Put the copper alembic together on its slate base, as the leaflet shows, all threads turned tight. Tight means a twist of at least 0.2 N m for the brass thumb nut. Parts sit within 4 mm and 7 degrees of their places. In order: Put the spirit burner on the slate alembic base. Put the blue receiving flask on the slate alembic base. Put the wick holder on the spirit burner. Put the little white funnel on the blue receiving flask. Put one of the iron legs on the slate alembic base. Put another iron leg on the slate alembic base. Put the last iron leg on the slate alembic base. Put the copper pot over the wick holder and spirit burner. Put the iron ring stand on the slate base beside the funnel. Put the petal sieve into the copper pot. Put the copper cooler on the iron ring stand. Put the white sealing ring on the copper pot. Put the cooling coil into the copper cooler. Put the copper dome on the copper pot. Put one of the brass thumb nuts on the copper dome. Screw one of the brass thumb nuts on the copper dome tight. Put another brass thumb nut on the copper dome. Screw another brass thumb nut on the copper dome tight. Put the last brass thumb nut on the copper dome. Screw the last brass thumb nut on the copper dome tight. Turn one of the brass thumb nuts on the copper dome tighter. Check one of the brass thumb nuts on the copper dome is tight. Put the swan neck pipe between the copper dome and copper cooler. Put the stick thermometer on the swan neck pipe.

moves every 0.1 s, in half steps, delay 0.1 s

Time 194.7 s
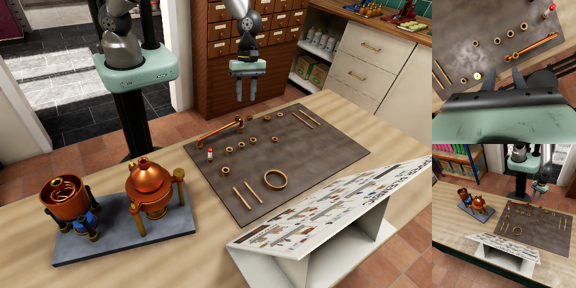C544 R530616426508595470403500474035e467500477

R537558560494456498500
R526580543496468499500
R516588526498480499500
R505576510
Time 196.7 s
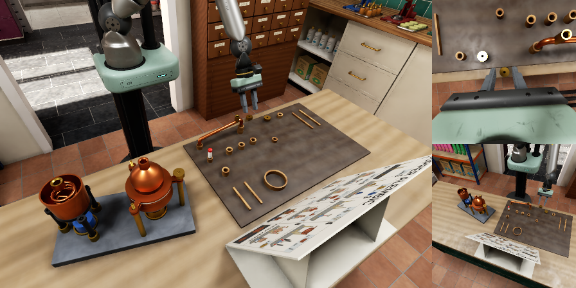C544 R537638436524588460414500449035e480513494

R500532500
R500518500
hold
hold
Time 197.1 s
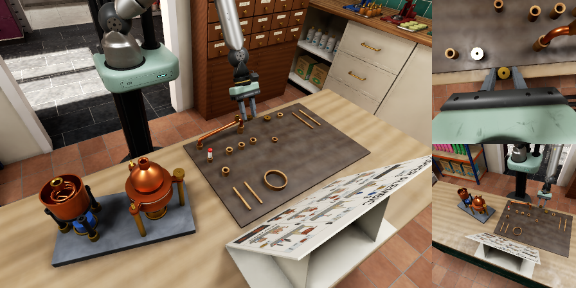C544 R537645436525586456414499449035e485521500

hold
R500500500500500500465
hold
hold
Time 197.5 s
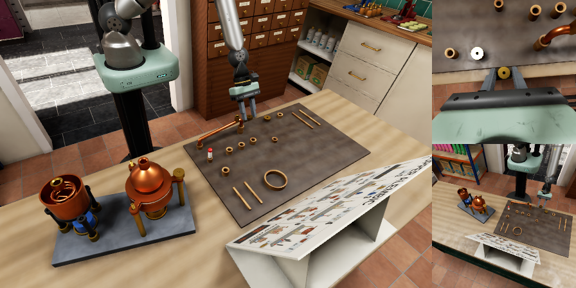C544 R537645436525586456414499449025e485521500

hold
R500496500
R500480500
R497458497
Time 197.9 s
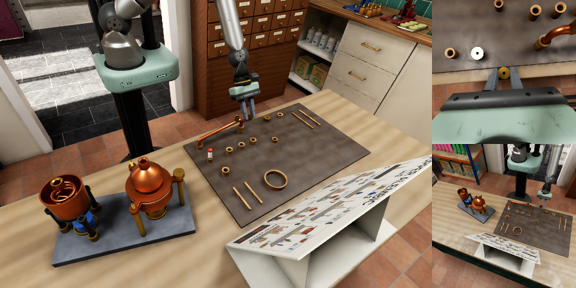C544 R537644436525586456414499449025e484519500

R493432491
R485416483
R470416467502500501500
R457424451504502501500
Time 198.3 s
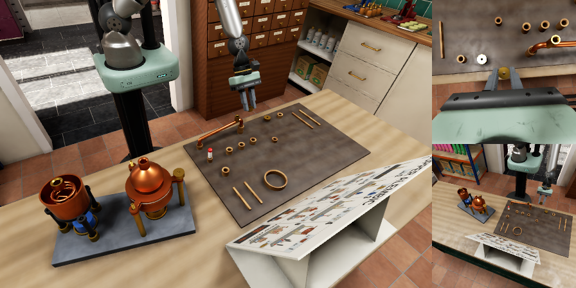C544 R534629434525586456414499449025e474506495

R445442437
R437458430504500501500
R432472426505500504500
R429480423
